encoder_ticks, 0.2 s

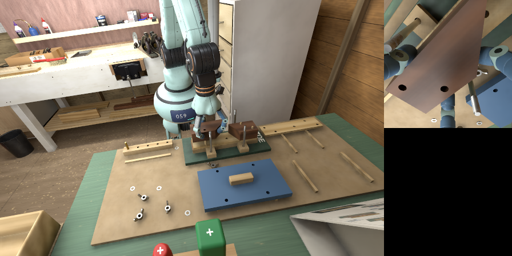R joints -9 17 114 -1 43 -4, 411 69 115, -2 0 -100, 97 24 -2, 65, tips 0 -45 147, 35 20 146, -31 18 145. Torso joints 285. Base. Camera 918 -15 522, -79 4 -61, 14 98 -11
1943,2237,3348,2034,2540,2001,65,0,-45,147,35,20,146,-31,18,145,285,0,0,2048

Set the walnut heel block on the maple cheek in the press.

1944,2260,3354,2034,2511,2007,50,0,-28,144,30,7,144,-29,7,143,285,0,0,2048
